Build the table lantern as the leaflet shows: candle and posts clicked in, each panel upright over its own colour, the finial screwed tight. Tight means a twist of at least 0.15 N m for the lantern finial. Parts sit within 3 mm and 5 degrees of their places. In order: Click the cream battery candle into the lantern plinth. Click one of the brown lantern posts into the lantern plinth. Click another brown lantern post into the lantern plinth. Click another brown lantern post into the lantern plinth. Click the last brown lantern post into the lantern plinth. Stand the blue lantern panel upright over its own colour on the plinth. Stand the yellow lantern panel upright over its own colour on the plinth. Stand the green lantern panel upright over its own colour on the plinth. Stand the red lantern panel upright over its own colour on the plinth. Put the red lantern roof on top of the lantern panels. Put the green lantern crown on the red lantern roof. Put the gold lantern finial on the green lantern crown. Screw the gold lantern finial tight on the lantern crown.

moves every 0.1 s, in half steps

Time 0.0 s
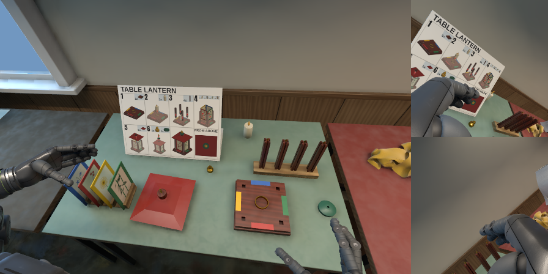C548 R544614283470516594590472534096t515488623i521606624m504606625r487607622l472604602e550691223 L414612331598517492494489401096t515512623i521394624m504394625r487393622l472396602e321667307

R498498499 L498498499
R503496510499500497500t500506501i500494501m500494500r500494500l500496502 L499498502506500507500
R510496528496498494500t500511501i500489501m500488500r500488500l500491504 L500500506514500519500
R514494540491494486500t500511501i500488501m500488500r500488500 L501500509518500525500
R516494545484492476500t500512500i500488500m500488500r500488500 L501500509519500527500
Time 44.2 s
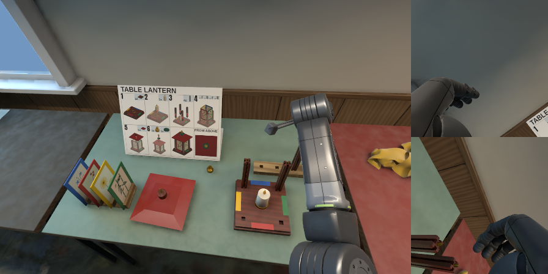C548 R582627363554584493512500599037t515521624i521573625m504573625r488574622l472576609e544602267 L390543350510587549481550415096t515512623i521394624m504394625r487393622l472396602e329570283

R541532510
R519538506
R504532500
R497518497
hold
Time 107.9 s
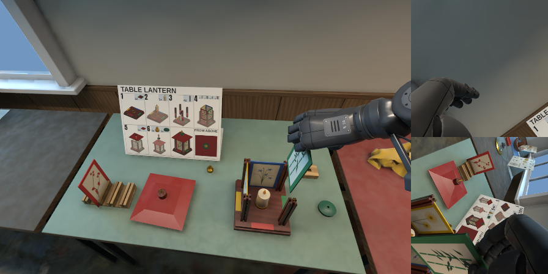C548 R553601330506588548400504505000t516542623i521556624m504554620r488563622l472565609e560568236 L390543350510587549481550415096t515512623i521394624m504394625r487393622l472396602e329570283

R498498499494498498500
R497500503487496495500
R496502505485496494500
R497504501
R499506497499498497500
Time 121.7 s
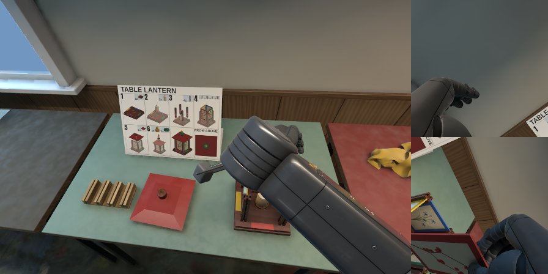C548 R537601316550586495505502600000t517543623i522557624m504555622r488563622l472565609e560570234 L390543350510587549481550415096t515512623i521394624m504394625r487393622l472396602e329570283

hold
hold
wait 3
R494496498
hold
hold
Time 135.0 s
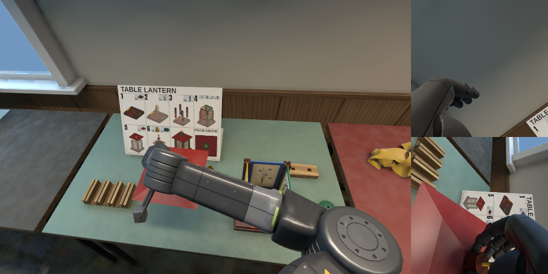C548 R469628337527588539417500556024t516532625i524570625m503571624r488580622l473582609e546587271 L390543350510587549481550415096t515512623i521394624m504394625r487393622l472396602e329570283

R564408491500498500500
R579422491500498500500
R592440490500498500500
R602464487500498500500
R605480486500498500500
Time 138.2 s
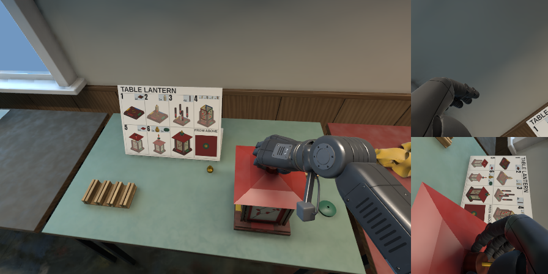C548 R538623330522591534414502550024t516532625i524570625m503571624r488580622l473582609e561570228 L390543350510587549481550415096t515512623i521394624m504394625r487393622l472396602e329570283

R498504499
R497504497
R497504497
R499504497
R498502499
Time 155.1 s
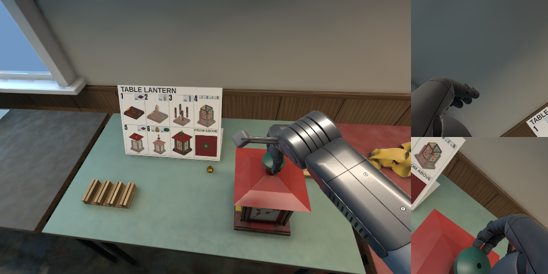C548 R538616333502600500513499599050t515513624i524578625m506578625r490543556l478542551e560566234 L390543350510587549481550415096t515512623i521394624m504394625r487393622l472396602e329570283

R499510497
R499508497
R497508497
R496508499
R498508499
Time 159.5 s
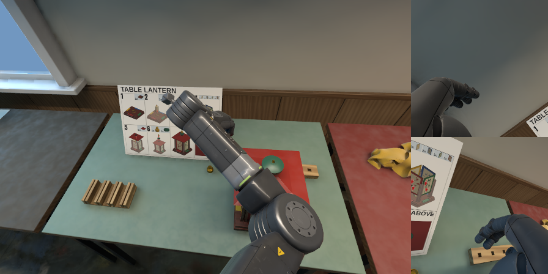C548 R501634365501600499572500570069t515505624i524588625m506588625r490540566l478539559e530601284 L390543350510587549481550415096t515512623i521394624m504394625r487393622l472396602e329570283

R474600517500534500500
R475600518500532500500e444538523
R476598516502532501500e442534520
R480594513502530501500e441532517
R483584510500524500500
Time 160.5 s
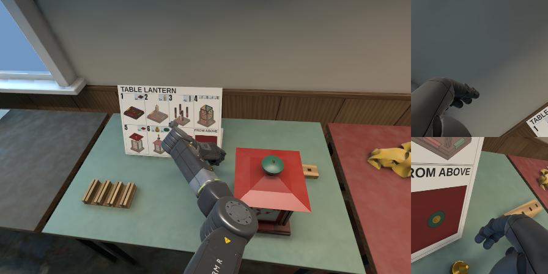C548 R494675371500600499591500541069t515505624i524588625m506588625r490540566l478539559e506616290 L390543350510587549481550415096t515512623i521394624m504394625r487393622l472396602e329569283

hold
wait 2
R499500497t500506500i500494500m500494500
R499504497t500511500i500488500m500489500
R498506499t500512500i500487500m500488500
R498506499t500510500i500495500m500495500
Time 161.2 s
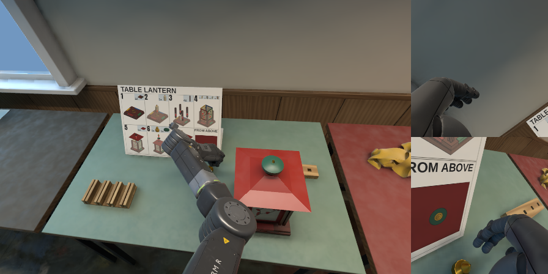C548 R494676371500600499591500541050t515514624i524578625m506579626r490540566l478539559e505617290 L390543350510587549481550415096t515512623i521394624m504394625r487393622l472396602e329569283

R500506500502500501500t500503500i500496500m500495500
R501506498t500502500
R501506498t500502499i499497499m500497499
R501506498t501514498i499492499m500493498r500500498l501501498
R500506500t500502500i500499500m500499500r500499500l501500500
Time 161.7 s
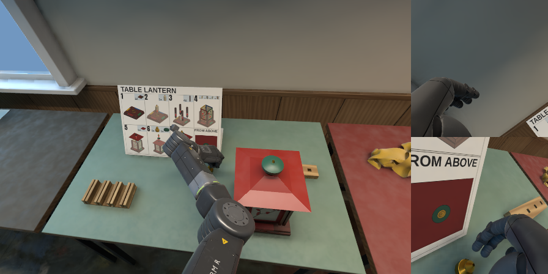C548 R494679372500600500591500541037t515521624i523572625m506573625r490540566l478539559e505618290 L390543350510587549481550415096t515512623i521394624m504394625r487393622l472396602e329569283

R498506499t500498501i500502501m500501501
R499508497r500500501
R499508497m500502500
R499508497t500499500
R499508497
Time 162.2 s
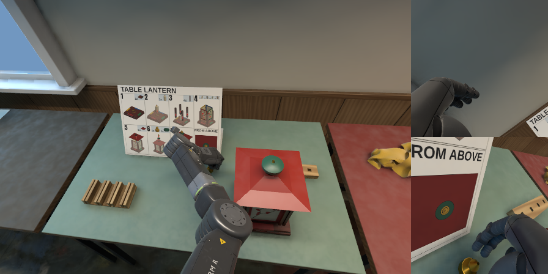C548 R494681372500600500591500541040t515520625i523574626m506574625r490540566l479539559e504619290 L390543350510587549481550415096t515512623i521394624m504394625r487393622l472396602e329569283

R499508497
R499508497
R499506497
R501506498
R501504498
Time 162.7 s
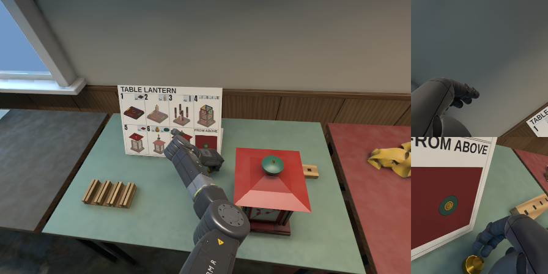C548 R494684372500600500591500541040t515520625i523574626m506574625r490540566l479539559e502619290 L390543350510587549481550415096t515512623i521394624m504394625r487393622l472396602e329569283

R499504497
R499504497
R499504497
R499502497
R499500497
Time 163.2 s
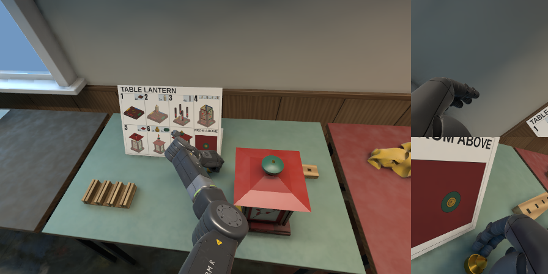C548 R494686372500600500591500541040t515520625i523574626m506574625r490540566l479539559e502620290 L390543350510587549481550415096t515512623i521394624m504394625r487393622l472396602e329569283

R499500497
R499502497
R499504497i501500500
R501498498
hold
Rt500499500
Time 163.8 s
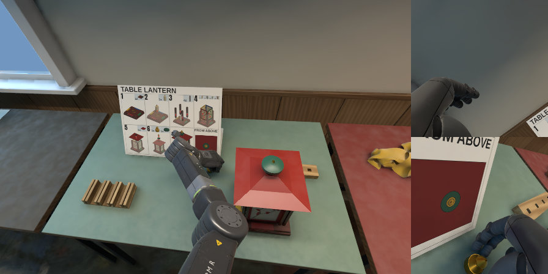C548 R494686372500600500591500541040t515519625i524574626m506574625r490540566l479539559e502620290 L390543350511587549481550415096t515512623i521394624m504394625r487393622l472396602e329570283

hold
R499498497
Ri499500500
Rt500505500i499494500m500495500
Rt500511500i500489500m500490500
Rt500507500i500495500m500496500
Rt501519495i499491497m500492497r500500498l500501499
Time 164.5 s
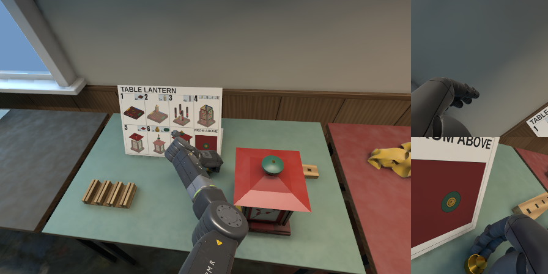C548 R494686372500600500591500541025t515526625i524567626m506567625r490540566l479539559e502620290 L390543350511587549481550415096t515512623i521394624m504394625r487393622l472396602e329570283

Rt503531488i498485495m499486494r500500497l500500497
Rt504534485i498482494m499483493
Rt504530487i498482494r500500497l501500497
Rr500500497
Rl501501498
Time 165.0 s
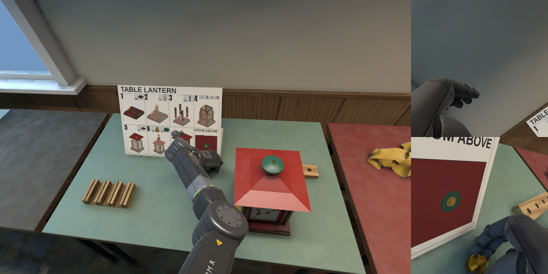C548 R494686372500600500591500541018t515532623i525564625m506565624r490540562l479539555e502620290 L390543350510587549481550415096t515512623i521394624m504394625r487393622l472396602e329569283

Rt504530487r500500497l500500498
hold
Rr500501497l500500498
Rt505529487i497484494m500485494l500501498
R501498498t505528488i497484495r500501498
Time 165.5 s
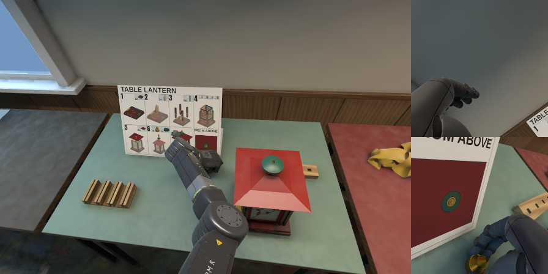C548 R494686372500600500591500541018t514532623i525564625m506565624r490541558l479540552e502620290 L390543350510587549481550415096t515512623i521394624m504394625r487393622l472396602e329569283

hold
Rt505527489i497485495m500486495r499501498l500501499
Rm500487495
Rt504525490i497486495l500501499
R501496498t504524491i497487495m499488495r500502499
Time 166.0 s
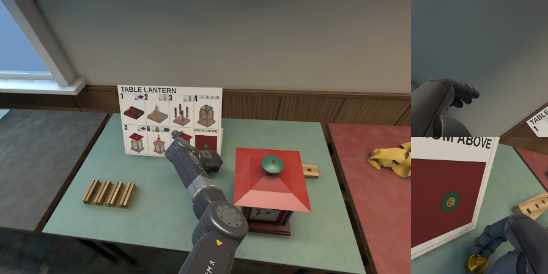C548 R494686372500600500591500541018t515532623i524564625m507565624r490542556l478541551e502620290 L390543350510587549481550415096t515512623i521394624m504394625r487393622l472396602e329570283

R501478498t504523491m499489495
R501454498i498487496
R507428499500494500500
R515412495500486500500t503526489i498485495m500488495
R522400494500476500500
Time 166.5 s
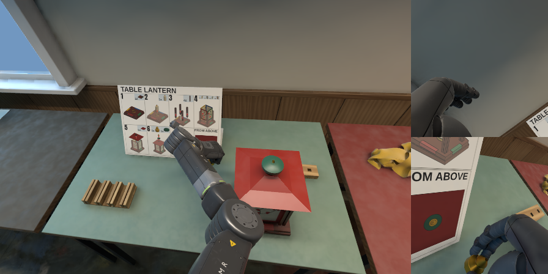C548 R496670371500600500588500547018t516532623i524565625m506565624r490543556l478541551e509617289 L390543350511587549481550415096t515512623i521394624m504394625r487393622l472396602e329569283

R526392495500468500500e570458487
R529388497500464500500
R532388496498462499500
R530388495498462499500
R528390494499462502500
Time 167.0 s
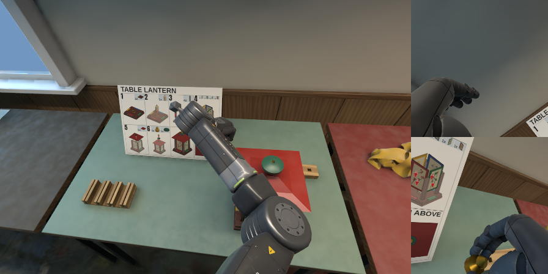C548 R504641371500600500567500574018t516532623i524565625m506565624r490543556l478541551e526605285 L390543350510587549481550415096t515512623i521394624m504394625r487393622l472396602e329570283

R528390494499462502500
R530390495500462500500
R533390492500464500500e536448486
R536392486500464500500e535448484
R546404476500464500500
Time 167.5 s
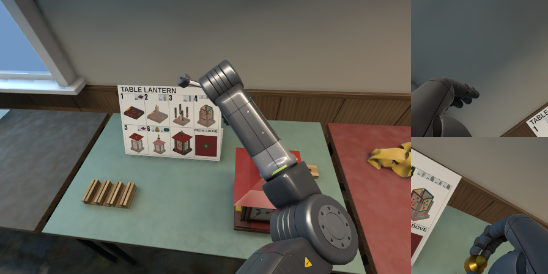C548 R514612369500600500537500593018t516532623i524565625m506565624r490543556l478541551e537592280 L390543350510587549481550415096t515512623i521394624m504394625r487393622l472396602e329569283

R558416463500462500500
R567442445500462500500
R574470428500462500500
R569490414497462501500
R556496404497464501500
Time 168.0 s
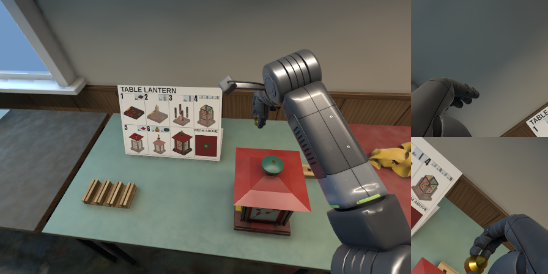C548 R533602351500600499503501600018t516532623i524565625m506565624r490543556l478541551e552584261 L390543350510587549481550415096t515512623i521394624m504394625r487393622l472396602e329570283

R539500402500468500500
R524504408500474500500
R513518430499484502500
R506534453499492502500
R503542475e501478470
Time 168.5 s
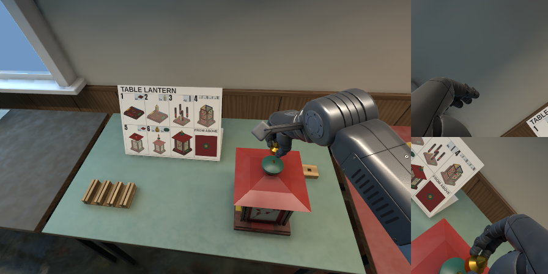C548 R538608333501600499486501599018t516532623i524565625m506565624r490543556l478541551e560565234 L390543350511587549481550415096t515512623i521394624m504394625r487393622l472396602e329570283

R501536492e500494489
R499520497e500502500
Rt502525490m499487495
hold
hold
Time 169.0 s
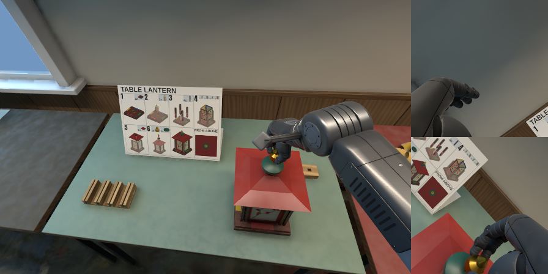C548 R538612332500600499486501599018t515532623i524565625m506565624r490543556l478541551e560565233 L390543350510587549481550415096t515512623i521394624m504394625r487393622l472396602e329570283

hold
R498498499
R498502499
R497506497
R496508494502500501500
R496506494t503524491
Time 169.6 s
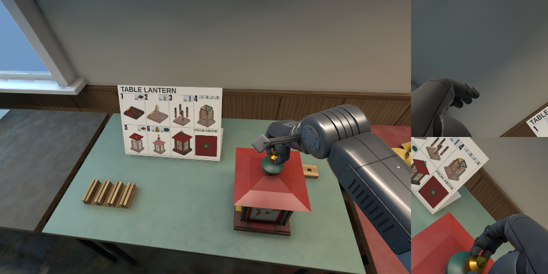C548 R538613332500600500486500599018t515532623i524565625m506565624r490543556l478541551e560565232 L390543350510587549481550415096t515512623i521394624m504394625r487393622l472396602e329570283

R497504497
R498502499
R498504499
hold
R497502497
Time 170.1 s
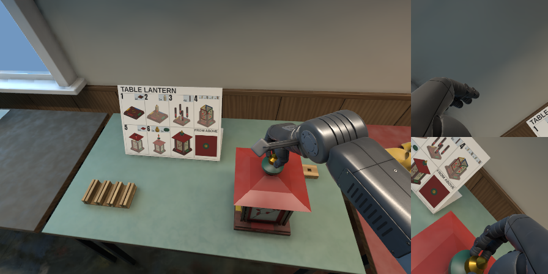C548 R538615332500600500486500599018t515531624i524564625m506564624r490543556l478541551e560564232 L390543350510587549481550415096t515512623i521394624m504394625r487393622l472396602e329570283

R499502497
R499502497t503524491i498487495m500489495
R499504497
R498498499
hold
hold
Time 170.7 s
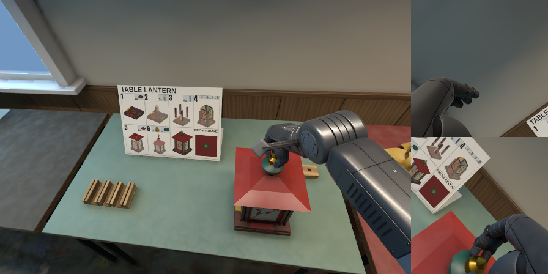C548 R538615332500600500486500599018t515531624i524564624m506564624r490543556l478541551e560564232 L390543350510587549481550415096t515512623i521394624m504394625r487393622l472396602e329570283

hold
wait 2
R499496497500502500500t503526490i497486496m500488495
R499496497500506500500
R497498497501514498500
R497498497500524500500
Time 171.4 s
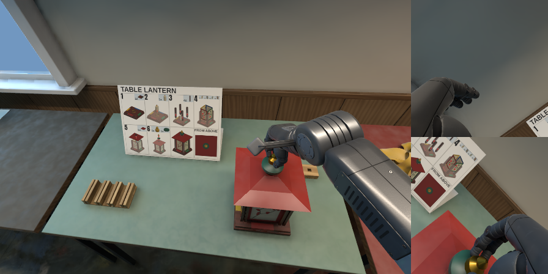C548 R538615332500600500493500600018t514531624i523564625m506564624r490543556l478541551e560564232 L390543350510587549481550415096t515512623i521394624m504394625r487393622l472396602e329570283

R496498499500546500500
R496498499500570500500t504524491m500488495
R496498499500584500500
R498498499500594500500t504523491i499487495m500489495
R498498499500598500500
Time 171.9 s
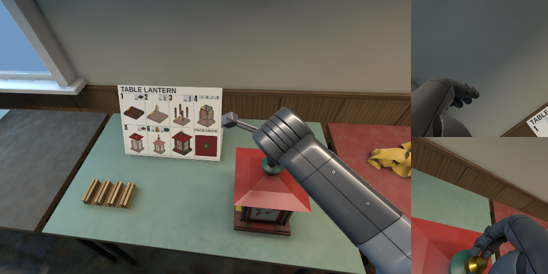C548 R538615332500600500560500580018t514531624i524564625m506564624r490543556l478541551e560570239 L390543350510587549481550415096t515512623i521394624m504394625r487393622l472396602e329570283

R497498501498598499500
R496498500498586499500
R496498499498566499500t504525491e470548570
R496498499498540499500t505526490i497487495m500488495
hold
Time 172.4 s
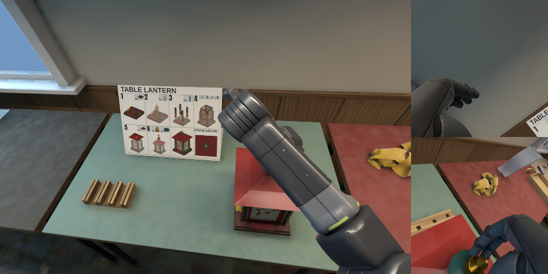C548 R538615332500600500595500532018t514531624i524563624m506564624r490543556l478541551e553586258 L390543350510587549481550415096t515512623i521394624m504394625r487393622l472396602e329569283

hold
R497498497500500500500
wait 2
R496496499
Rt505527489i498486495
R496494499
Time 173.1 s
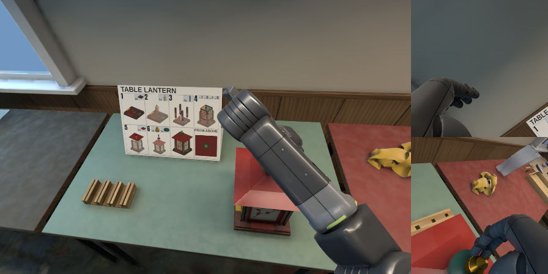C548 R538615332500600500595500532018t514531623i524563624m507564624r490543556l478541551e553586258 L390543350510587549481550415096t515512623i521394624m504394625r487393622l472396602e329570283

hold
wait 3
R499496497500496500500t504519494i498490497m499491496
R499496497500488500500t501506499i499497499m500497499
R497496497500470500500t500499500i500501500m500501500
R499496497500450500500t500499500i500501500m501502500
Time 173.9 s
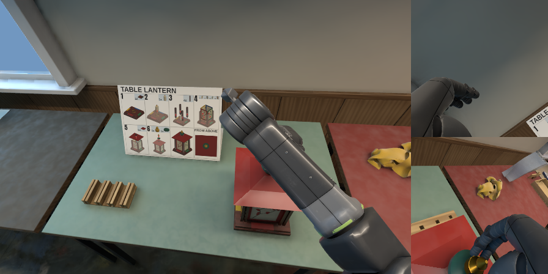C548 R538615332500600500591500542020t514529624i523565625m506565624r490543556l478541551e554584255 L390543350510587549481550415096t515512623i521394624m504394625r487393622l472396602e329570283

R500498496500428500500t500499500i500502500m500502500
R500498496500414500500t500498500i500502500m500502500
R498496495502406501500i500502500m500502500
R500496496501404503500t499499499m500501500e509432428
R500496496501410503500t500498500r500499502l500499501
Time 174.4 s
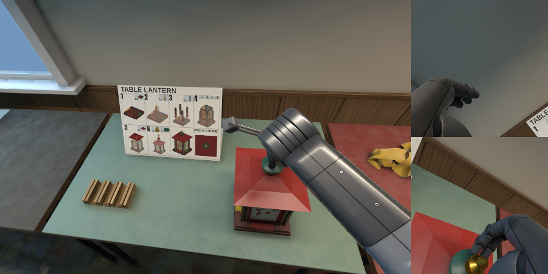C548 R538615332500600499534501594026t515527624i524568625m506568625r490543556l478541551e560567236 L390543350510587549481550415096t515512623i521394624m504394625r487393622l472396602e329570283

R501496498502416501500i500499500
R501498498502420501500
R500498500501422503500l501500501
R500498500500418500500
R501498498500414500500
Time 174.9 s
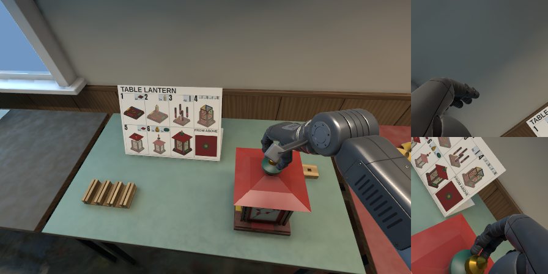C548 R538615332500600499460501591027t515525624i524567625m506568624r490542558l478541552e560566234 L390543350510587549481550415096t515512623i521394624m504394625r487393622l472396602e329570283

R500496500500410500500l500500501
R498498499500406500500
R498498499500402500500
R498498499500402500500r500500501
R498498499500408500500
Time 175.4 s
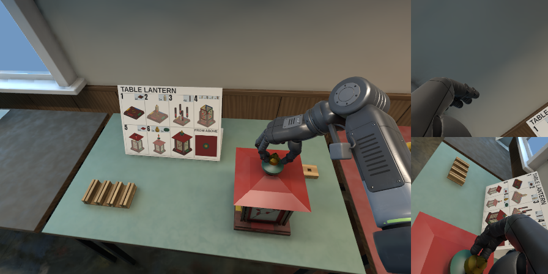C548 R538615332499600500404499528028t515525624i524567625m506568624r490542558l478541553e555581254 L390543350510587549481550415096t515512623i521394624m504394625r487393622l472396602e329570283

R499498497499426497500
R497496497499448497500
R498496495499474497500i500501500r500500502l500500502
R500498496m500501500r500498503l501498503
Rt500499500i500502500r500498504l501498503
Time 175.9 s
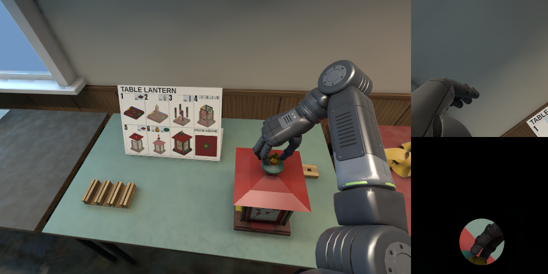C548 R538615332500600500401500487028t515525624i524568625m506568624r490542560l478540555e549584266 L390543350510587549481550415096t515512623i521394624m504394625r487393622l472396602e329570283

Rr500499504l501499503
Rt500502501i500498501m500498501r500499505l500500504
R496498499500504500500t501504501i500497501m500496501
R496498499500508500500t501505500i500496500r500500502
R499496497500514500500t500505500i500495500m500495500
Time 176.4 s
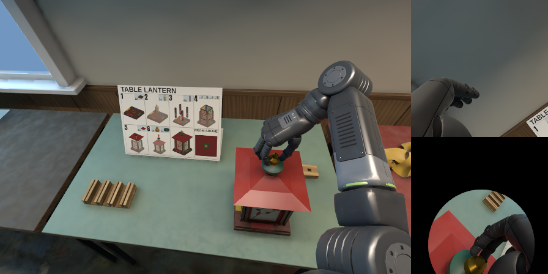C548 R538615332500600500400500490024t515528625i524566626m506566626r490540566l478539560e549584266 L390543350510587549481550415096t515512623i521394624m504394625r487393622l472396602e329570283

R500498496500528500500t501512497i499493498m500495498r500500499l501500499
R500498496501558498500t502524492i498487496m499490495r500500497l501500497
R500498496501588498500t504531487i498484494m499486493
R498496495502600501500t504525490i498486495m499489495r500500497l501500497
R497496497502602501500t504524491m500488495r500500497l501500497
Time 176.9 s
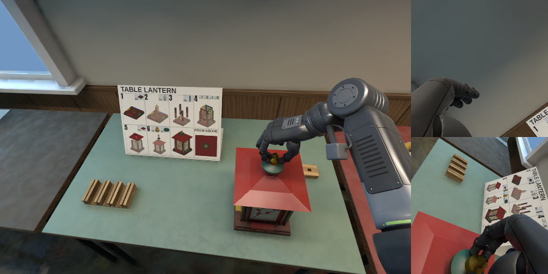C548 R539616332501600499412501548018t514532624i525564625m506564625r490540563l479539557e558578248 L390543350510587549481550415096t515512623i521394624m504394625r487393622l472396602e329570283

R497496497502598501500t504523492m500488496e518430417
R496496499502594501500t504522492i498487496m500489496r500500497l500500498
R496496499502588501500t505520493i498489496m500490496r500500497l500500498
R496496499502582501500t505518494i498490497m500491497
R494496498503580499500t504516495i498491497m500492497r500501497l500501498e499482487
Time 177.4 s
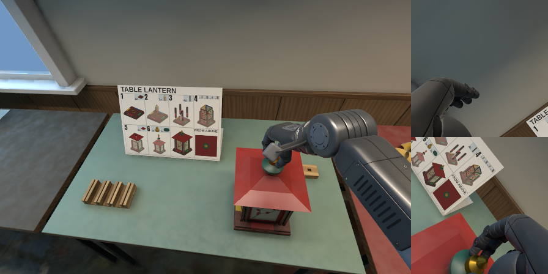C548 R538616332500600499477501597018t514531624i525564625m506564625r490540559l479539553e560564233 L390543350510587549481550415096t515512623i521394624m504394625r487393622l472396602e329570283

R494496498501580498500t504515496i498491498m500493498
R496496499500582500500
R496498500500588500500r499501499l500501499
R496498500500598500500t503514496i498492498
R496498500501602498500t503512497i498493498m499495498r499501499
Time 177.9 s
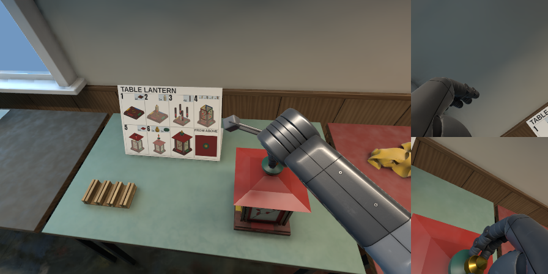C548 R538615332499600500554501584019t514530624i524564626m507564625r490541557l478541551e560571240 L390543350510587549481550415096t515512623i521394624m504394625r487393622l472396602e329570283

R496498500501602498500t503511497i498494498r500502499l500501500
R496496500498584499500t503510497m500496498
R496498500498562499500e471544566
R496498499498534499500t504511497
R497496497498514499500t504515496i499492498m500494498
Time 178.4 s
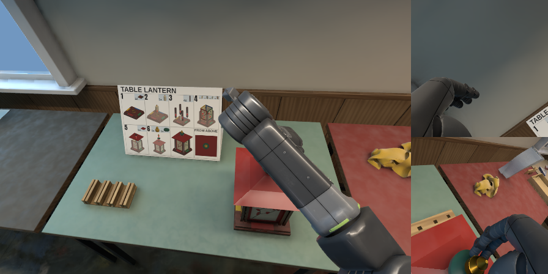C548 R538615332500600501594500533019t514530624i524564625m506564625r490543556l478542551e553587258 L390543350510587549481550415096t515512623i521394624m504394625r487393622l472396602e329570283

Rt505521494i499489497m500491497
Rt504521493
Rt504520494
Rt503517495i498490497m499493497
R496496499500498500500t502510497i498494498m500495498
R496496499500492500500t500502500i500499500m500499500
